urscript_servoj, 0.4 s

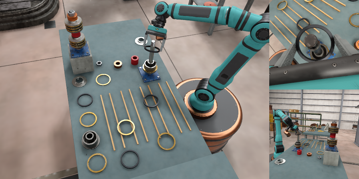R joints 46 -16 120 45 87 74, 449 -178 242, 43 56 -71, 80 -60 0, 97. Camera 890 746 1111, -22 -58 -79, -95 30 4
servoj([0.8055, -0.2849, 2.0890, 0.7778, 1.5141, 1.2919])
rq_move(30)

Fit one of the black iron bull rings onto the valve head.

servoj([0.8044, -0.2471, 2.2289, 0.7879, 1.3836, 1.1680])
rq_move(65)
